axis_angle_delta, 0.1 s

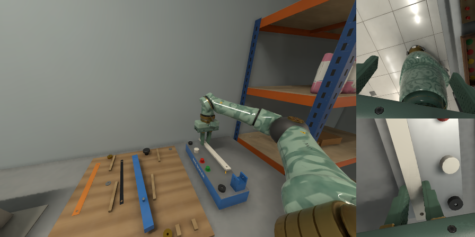R 495 -548 92, 0 0 -100, 50 86 0, 21. L 330 350 63, -7 -1 -100, 49 -87 -3, 110. Base. Head -46 20. Camera 222 -67 422, 65 -67 -35, -72 -70 0

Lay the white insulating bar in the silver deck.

right position: 0.1 0.0 -0.7; rotation: 0.45 0.81 0.37 0.1; gripper: 0.0
left position: 0.0 0.0 0.0
base: 0.0 0.0 0.0
